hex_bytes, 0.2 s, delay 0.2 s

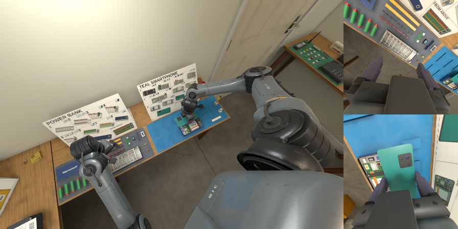R 107 847 351, 0 100 0, -45 0 89, 75. L -317 681 80, 0 100 0, 62 0 79, 94. Base. Head -52 66. Camera 902, 0 91 41, 100 0 0

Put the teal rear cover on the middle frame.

8008008008008008004B4800800800800800800000800800800800800
